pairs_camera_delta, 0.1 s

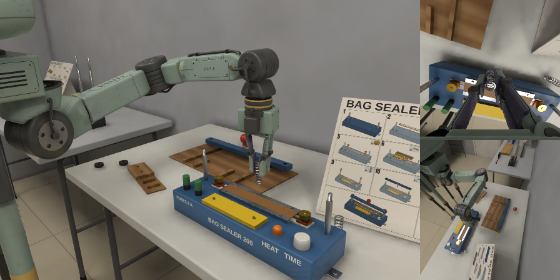R 120 64 828, 5 94 34, 85 13 -50, 17. Base. Camera 462, -4 -94 -33

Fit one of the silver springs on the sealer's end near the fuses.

position x=-43 y=-37 z=+6 rotation rx=-0.2 ry=+0.3 rz=+0.6 grip=-7 | base forward=+0 left=+0 turn_left=+0.0
